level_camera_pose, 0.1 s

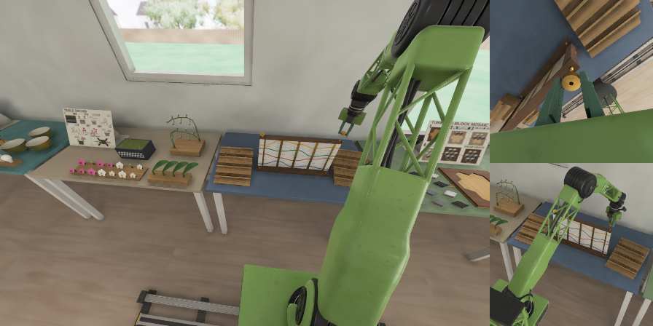R 559 532 782, 0 100 0, 79 0 -61, 28. Base. Camera 1588, 0 70 72, 100 0 0
R640633445500600500579500439028 B500500500

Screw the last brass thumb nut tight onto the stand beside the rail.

R640633445500600500579500439019
